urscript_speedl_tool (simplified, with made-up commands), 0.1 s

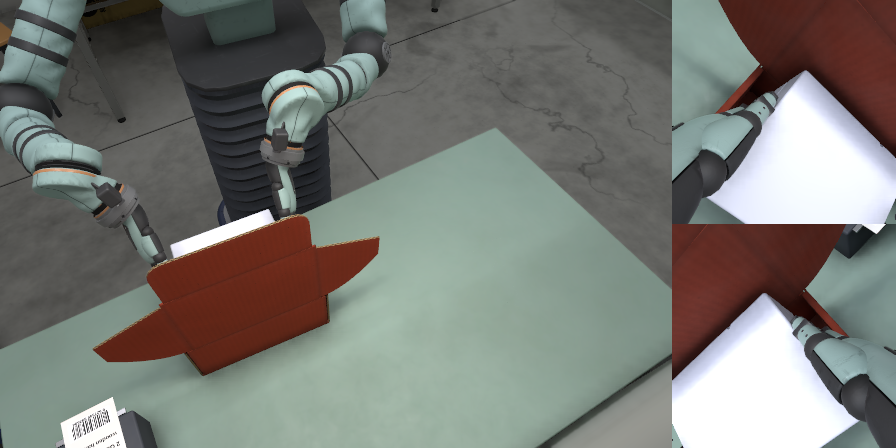R -211 595 381, 92 35 19, -20 81 -55, 26, tips 46 87 62, 23 121 80, 4 130 85. L -145 595 410, -75 36 -55, -55 -80 23, 25, tips 47 -87 63, 23 -120 82, 4 -129 86. Base. Camera 800, -2 82 58, 100 2 0

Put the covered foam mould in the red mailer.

right: speedl(in_tool([-0.085, 0.150, 0.098, -0.27, 0.12, 0.04]), a=5)
right: rq_move(222)
right: set_thumb([0.000, 0.000, 0.000])
right: set_index([0.000, 0.000, 0.000])
right: set_middle([0.000, 0.000, 0.000])
left: speedl(in_tool([-0.074, -0.151, 0.089, 0.28, 0.09, -0.04]), a=5)
left: rq_move(223)
left: set_thumb([0.000, 0.000, 0.000])
left: set_index([0.000, 0.000, 0.000])
left: set_middle([0.000, 0.000, 0.000])
set_base([0.000, 0.000, 0.00])
